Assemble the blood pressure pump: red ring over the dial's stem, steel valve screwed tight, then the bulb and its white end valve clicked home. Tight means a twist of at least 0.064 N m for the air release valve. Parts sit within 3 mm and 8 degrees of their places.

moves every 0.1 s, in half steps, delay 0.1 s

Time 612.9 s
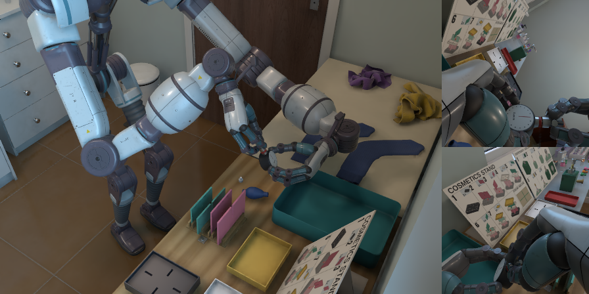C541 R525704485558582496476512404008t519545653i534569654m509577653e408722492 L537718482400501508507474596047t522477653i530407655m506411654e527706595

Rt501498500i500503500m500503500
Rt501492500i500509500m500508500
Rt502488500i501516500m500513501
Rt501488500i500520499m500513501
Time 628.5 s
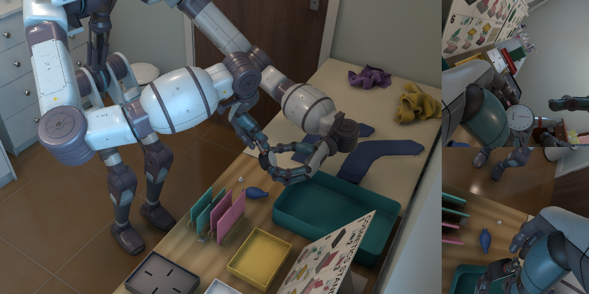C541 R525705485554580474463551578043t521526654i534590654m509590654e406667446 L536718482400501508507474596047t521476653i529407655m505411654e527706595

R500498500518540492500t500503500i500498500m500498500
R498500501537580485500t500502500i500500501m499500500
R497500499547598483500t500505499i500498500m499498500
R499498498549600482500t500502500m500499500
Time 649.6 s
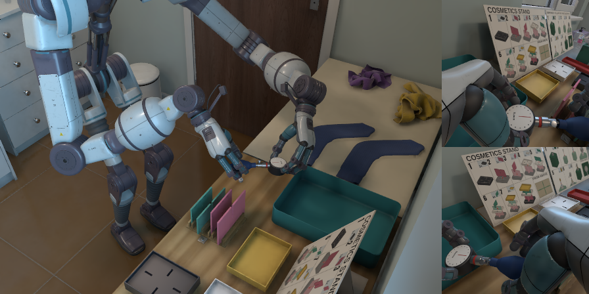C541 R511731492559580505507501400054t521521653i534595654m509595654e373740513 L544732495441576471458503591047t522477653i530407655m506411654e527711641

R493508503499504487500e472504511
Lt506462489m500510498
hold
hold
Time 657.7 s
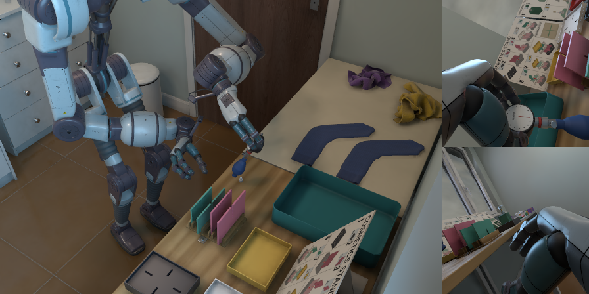C541 R475778531557530424435459436056t521520653i534596655m509597655e356745564 L520716505562577483484534593047t520476653i531407655m506411654e523715641

L457496511508498446500
L465516509506500460500
L477534508505500476500
L490530507
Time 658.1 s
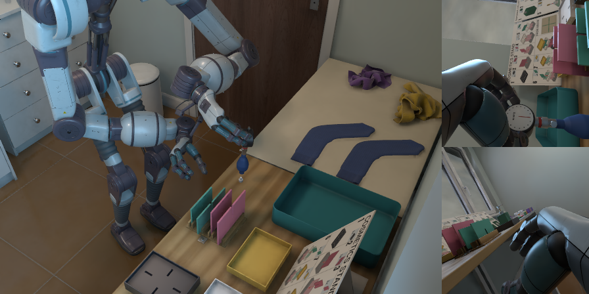C541 R475778531557531424435460435056t521520653i534596655m509597655e357745564 L513715507583553486495534594047t521476653i531407655m506411654e518720639

Le500500500
R500500500 L500500500500500500500
hold
hold
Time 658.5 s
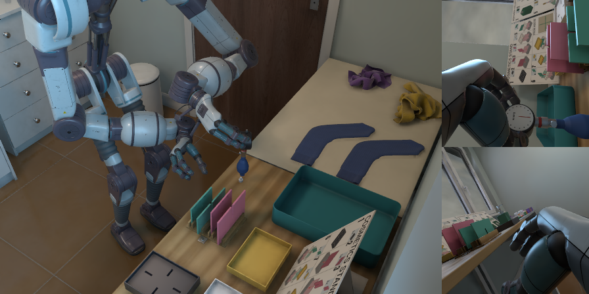C541 R475778531557531424435460435056t521520653i534596655m509597655e357745564 L512718508585551486495533594047t521476653i531407655m506411654e517721640

L497504499
L496510500
L494514501
L496514502
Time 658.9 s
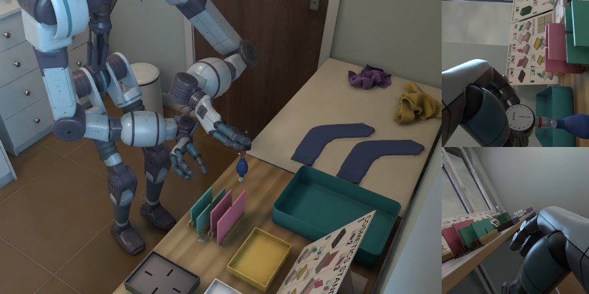C541 R475778531557531424435460435056t521520653i534596655m509597655e357745564 L512719508585551486495533594047t521476653i531407655m506411654e516721640

hold
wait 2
L498500501
L498502501
L500508500
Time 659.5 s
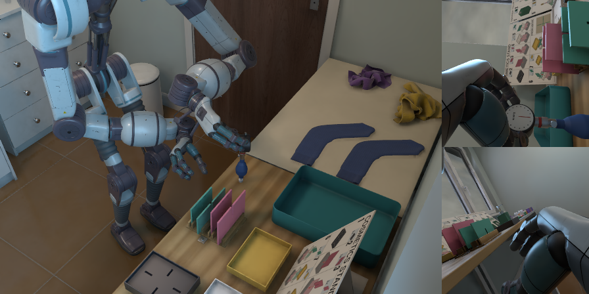C541 R475778531557531424435460435056t521520653i534596655m509597655e357745564 L511721508585551486495533594047t521476653i531407655m506411654e515722640

L501510502
hold
L500504500
hold
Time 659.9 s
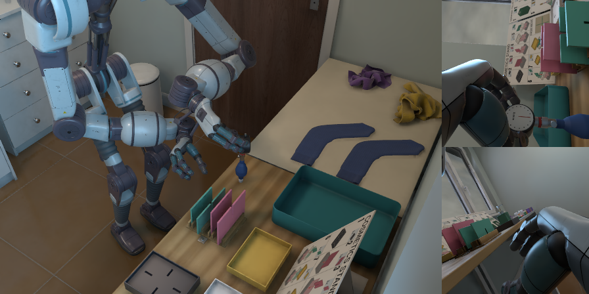C541 R475778531557531424435460435056t521520653i534596655m509597655e357745564 L511722508585551486495533594047t521476653i531407655m506411654e515722641

hold
hold
L500506500
L500512500
L500516500
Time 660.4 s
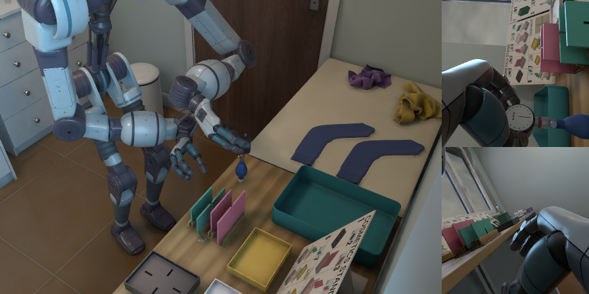C541 R475778531557531424435460435056t521520653i534596655m509597655e357745564 L511723508585551486495533594047t520476653i530407655m506410654e515722641

L500518500
L502520499
L504520500e503498503
L503518501
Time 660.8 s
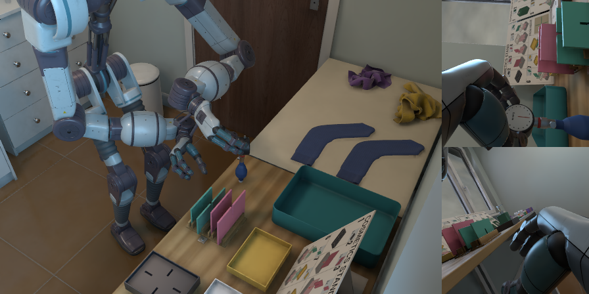C541 R475778531557531424435460435056t521520653i534596655m509597655e357745564 L511724508585551486495534594047t519476653i530407655m506410654e514723642

L503514501
L504498500503500501500
L504482500
R502500499 L504466500
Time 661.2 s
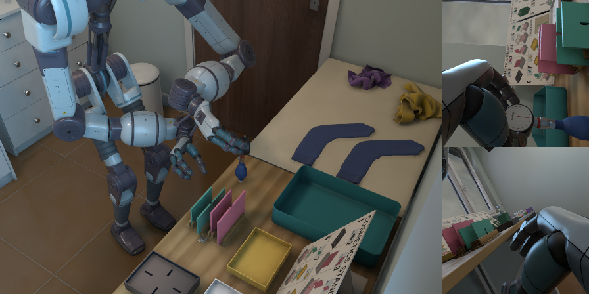C541 R475778531557531424435460435056t521520653i534596655m509597655e357746564 L511724508585551486495534594047t519476653i530407655m506410654e515722642

L502458499
L498472501
Le506496493
hold
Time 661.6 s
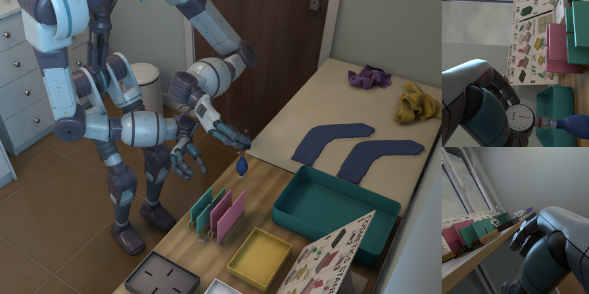C541 R475778531557531424435460435056t521520653i534596655m509597655e357746564 L511718508585551486495533594047t520476653i531407655m506410654e516722640

hold
L512490503493494510500
L525482506488488521500
L533492509482482532500t503462489
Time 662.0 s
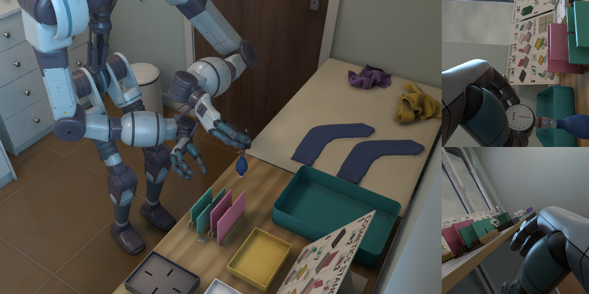C541 R475778531557531424435460435056t521520653i534596655m509597655e357746564 L512718508584553487493535594047t520476653i531407655m506411654e516722640

L533514509476480539500e480510520
L533526509473478543500e476512524
L534526511473476543500e474514525
L532528512474476545500e472516526
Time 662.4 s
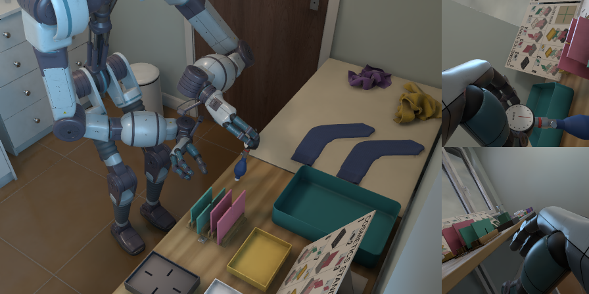C541 R475778531557531424435460435056t521520653i534596655m509597655e357745564 L518720510568572487470544585047t520476653i531407655m506410654e513723643

L532530512474476545500
L532532512475478542500
L532536512475478542500
L533538514473476543500e468512532
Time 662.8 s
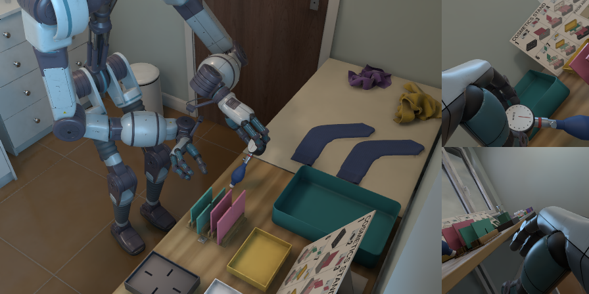C541 R475778531557531424435460435056t521520653i534596655m509597655e357746564 L524727512545588482442544569047t520476653i531407655m506410654e506727649

L533542514473476543500t502462489
L533544514475476542500
L530548513475476542500
L529550511473476543500
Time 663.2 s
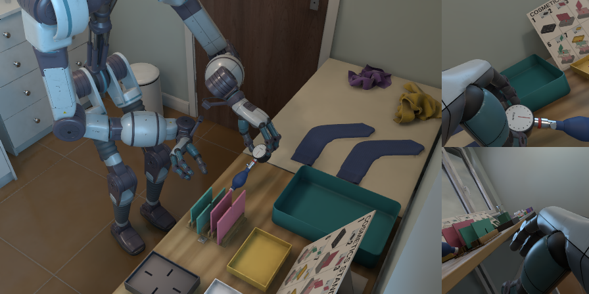C541 R475778531557531424435460435056t521520653i534596655m509597655e357746564 L530736514519594470420532550047t519476653i531407655m506410654e499729655

L527554512473478543500e458512528
L525556513473478543500e459512525
L523556512476478539500e457512522
L513554509483484525500e465512514
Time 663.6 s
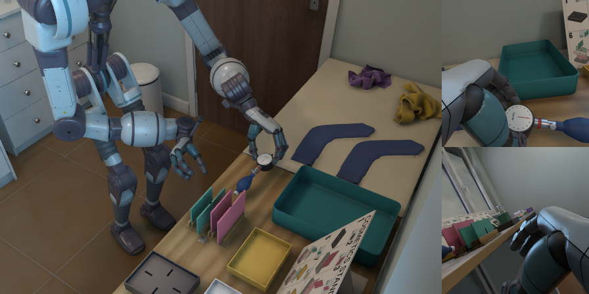C541 R475778531557531424435460435056t521520653i534596655m509597655e357745564 L535747516496589454406512531047t518476653i531407655m506410654e491732660

L506544504e475508509
L498538501
L500526500500500500500
L498518501
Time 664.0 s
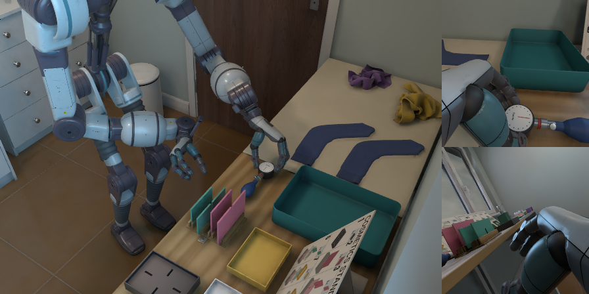C541 R475778531557531424435460435056t521520653i534596655m509597655e357746564 L536756517490584447403503524047t518476653i531407655m506410654e485734662

hold
L500508500
hold
Lt502471493i499520495m500509497
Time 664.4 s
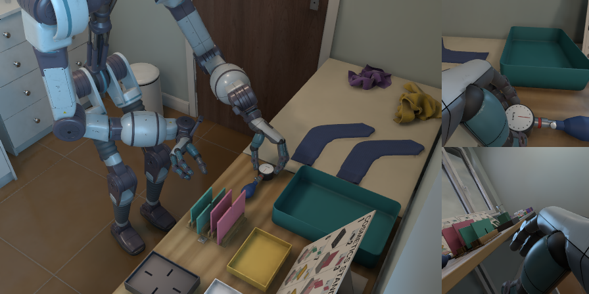C541 R475778531557531424435460435056t521520653i534596655m509597655e357746564 L536758517489584447403502524047t519476653i531407655m506410654e484734662

L500506500t501490498i500507499m500503499
L500504500t500501500i500499500m500499500
L500502500
Lt499500500m500499500
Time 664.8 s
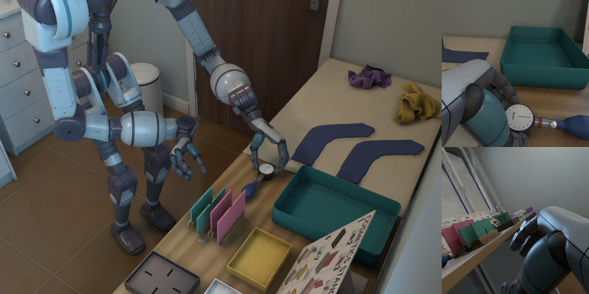C541 R475778531557531424435460435056t521520653i534596655m509597655e357746564 L536758517489584447403502524051t520478653i531405655m506409654e485734662

Lt499500500i500499500m500499500
Lt500502500i500497500m500497500
Lt501507500i500494500m500493500
L500498500t502509500i499491500m500490500
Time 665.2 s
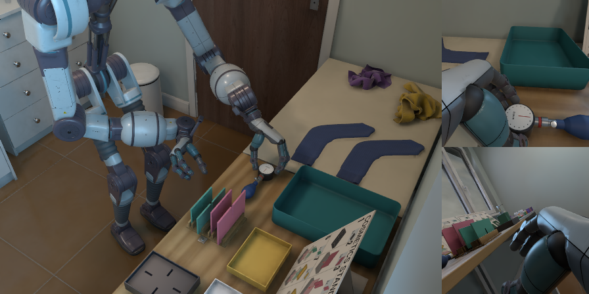C541 R475778531557531424435460435056t521520653i534596655m509597655e357746564 L536758517489584447403503524055t519480653i531403655m506407654e484734662

L500480504t502508500i499491500m500490500
L502460510i499495500m500494500
L505444515i500499500
L505434520i500502500e528484514
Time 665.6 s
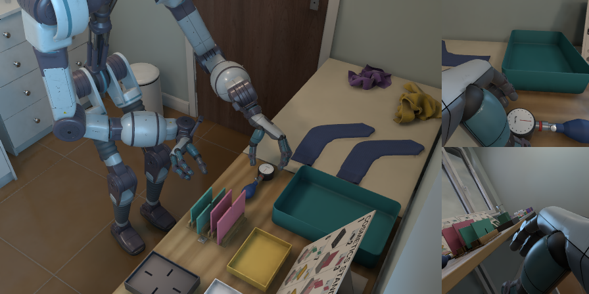C541 R475778531557531424435460435056t521520653i534596655m509597655e357746564 L537753518489584447403503524073t521488653i530394655m506396654e485734663

L505422522e534480513
L506414524e536478512
L507410525t500499500e536478508
L506416524e537480505
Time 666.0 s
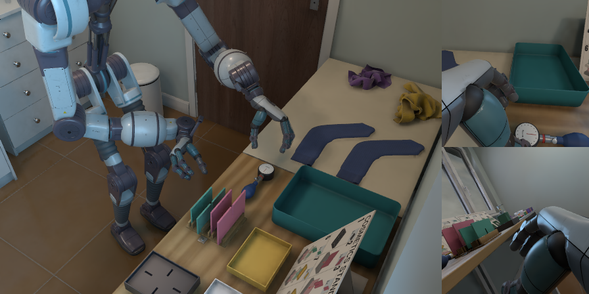C541 R475778531557531424435460435056t521520653i534596655m509597655e357745564 L538736523490584447403503524073t521489653i530395655m506396654e491730666

L502448514
L500480504
hold
L502500499
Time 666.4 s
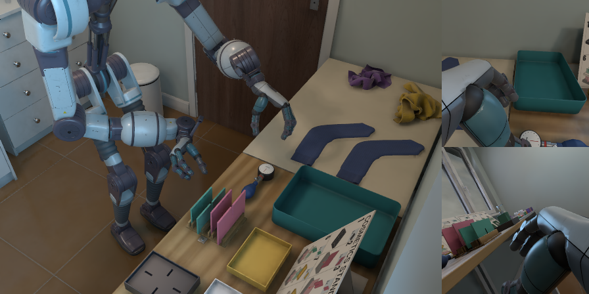C541 R475778531557531424435460435056t521520653i534596655m509597655e357746564 L538727526489584447403503524072t521488653i530396655m506396654e496728666

hold
hold
hold
hold
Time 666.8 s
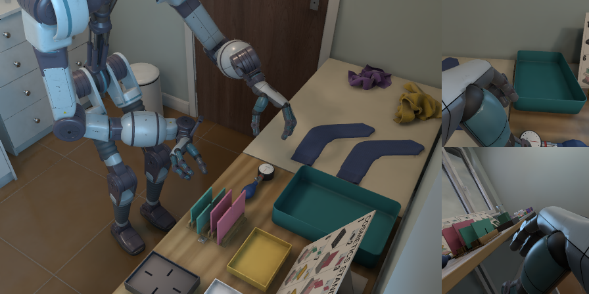C541 R475778531557531424435460435056t521520653i534596655m509597655e357746564 L538727526489584447403503524072t521488653i530396655m506396654e496727666

hold
hold
hold
hold
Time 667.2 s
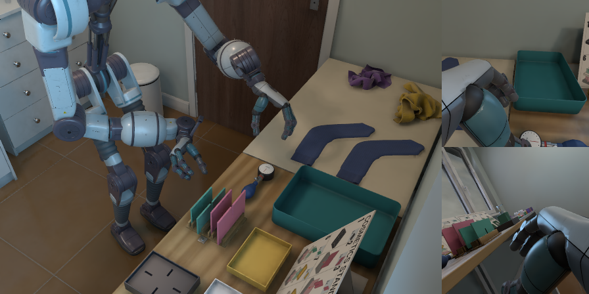C541 R475778531557531424435460435056t521520653i534596655m509597655e357746564 L538727526489584447403503524072t521488653i530396655m506396654e496727666

done
